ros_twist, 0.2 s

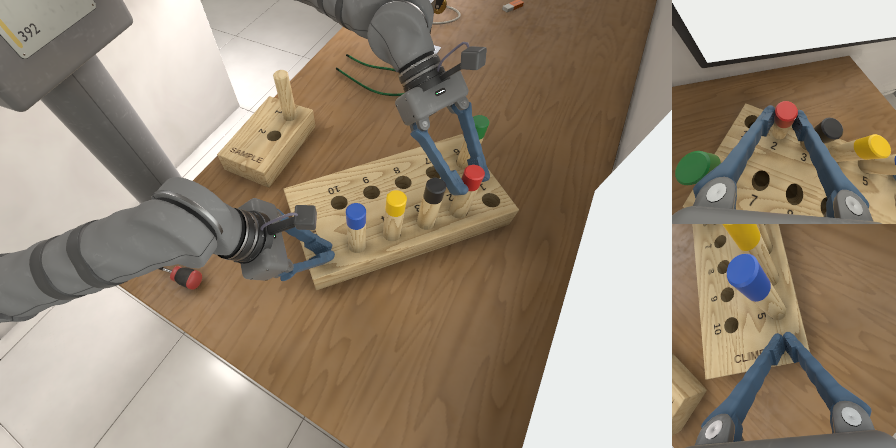R 683 -162 917, 36 44 -82, 61 -78 -14, 0. L 865 12 981, 65 -45 -62, -57 -82 0, 28. Camera 836 -376 1427, -26 45 -85, 92 39 -7

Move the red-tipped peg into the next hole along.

right_twist: {linear: {x: 0.000, y: 0.000, z: 0.000}, angular: {x: 0.00, y: 0.00, z: 0.00}}
right_gripper: {position: 0.000}
left_twist: {linear: {x: 0.001, y: -0.003, z: 0.116}, angular: {x: 0.00, y: 0.00, z: 0.00}}
left_gripper: {position: 0.017}
